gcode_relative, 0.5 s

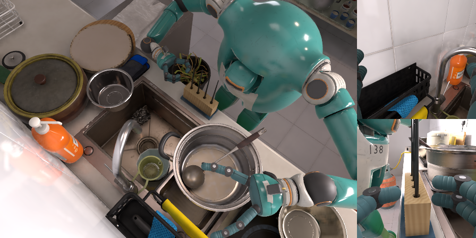R 257 -180 335, -6 100 5, 100 6 6, 35, tips 0 -26 129, 12 25 130, -12 25 131. L 578 260 649, 82 -57 -7, -57 -82 -3, 126, tips 0 75 145, 12 -74 147, -12 -74 147. Base. Camera 701 257 1228, -30 -30 -91, -76 64 4

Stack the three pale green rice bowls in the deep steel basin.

T1 G91 G1 X2.0 Y-20.3 Z6.6 A0.0 B0.0 C0.0 S40.4
T1 M100 (thumb) 0.0 -2.1 0.0
T1 M100 (index) 0.0 2.3 0.0
T1 M100 (middle) 0.0 2.5 0.1
